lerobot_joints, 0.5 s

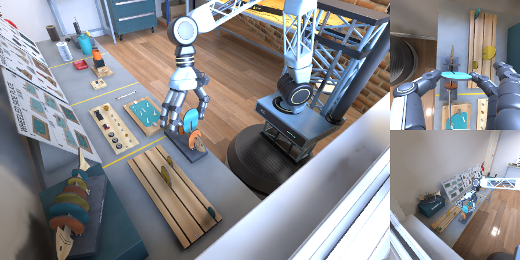R joints 23 14 19 96 20 67 -19, 694 32 932, 11 38 -92, 98 10 16, 62, tips 0 -44 176, 30 95 176, 0 42 178, -30 94 176. Torso joints 182. Camera 985 522 1439, -38 -60 -71, -86 52 2
{"j1.pos": 22.6, "j2.pos": 14.3, "j3.pos": 19.0, "j4.pos": 95.5, "j5.pos": 19.8, "j6.pos": 67.5, "j7.pos": -19.1, "grip.pos": 41, "thumb_x.pos": 0.0, "thumb_y.pos": -43.6, "thumb_z.pos": 175.6, "index_x.pos": 30.3, "index_y.pos": 95.0, "index_z.pos": 176.3, "middle_x.pos": 0.0, "middle_y.pos": 42.1, "middle_z.pos": 177.7, "ring_x.pos": -30.3, "ring_y.pos": 94.3, "ring_z.pos": 176.2, "t1.pos": 182.3}

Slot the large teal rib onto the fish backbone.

{"j1.pos": 22.5, "j2.pos": 14.6, "j3.pos": 19.0, "j4.pos": 96.8, "j5.pos": 20.0, "j6.pos": 66.0, "j7.pos": -19.6, "grip.pos": 31, "thumb_x.pos": 0.0, "thumb_y.pos": -22.7, "thumb_z.pos": 171.6, "index_x.pos": 30.3, "index_y.pos": 95.0, "index_z.pos": 176.4, "middle_x.pos": 0.0, "middle_y.pos": 11.5, "middle_z.pos": 170.4, "ring_x.pos": -30.3, "ring_y.pos": 94.2, "ring_z.pos": 176.2, "t1.pos": 182.4}
